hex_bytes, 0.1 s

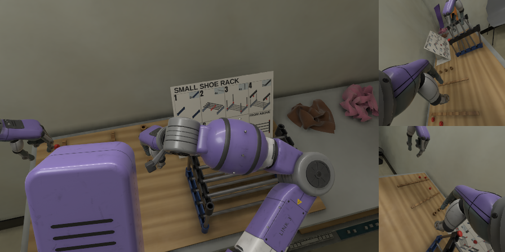R -76 647 411, 1 100 0, -64 0 77, 22, tips 14 22 124, 15 73 126, 6 43 74, -10 40 66. L -395 656 429, 0 100 0, -82 0 -57, 19, tips 15 -23 124, 15 -71 125, 6 -43 74, -10 -40 66. Base. Camera 982, 2 77 63, 100 -3 0

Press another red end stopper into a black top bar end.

800800800800800800C73800800800800800800800800800800800800800800800800800800CE98008008008008008008008008008008008008088AC802
